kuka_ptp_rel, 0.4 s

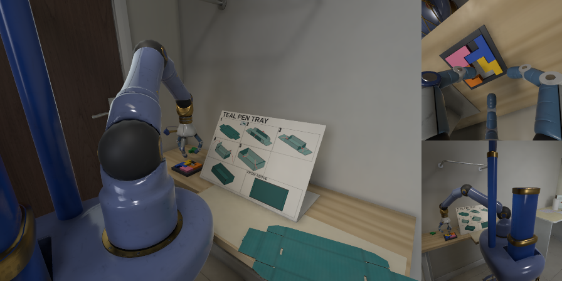R joints -60 53 -16 74 16 54 1, 424 442 64, 1 0 -100, 77 64 1, 56, tips 0 -36 138, 31 18 138, -31 18 138. Torso joints 491. Base. Camera -40 -386 439, 55 77 -32, 80 -59 -3

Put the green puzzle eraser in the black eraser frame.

PTP_REL {A1 -0.02, A2 0.34, A3 -0.04, A4 -0.42, A5 0.05, A6 0.13, A7 0.30}
GRIP(57.0)
SET_base({forward 0.6, left 3.0, turn_left -0.12})
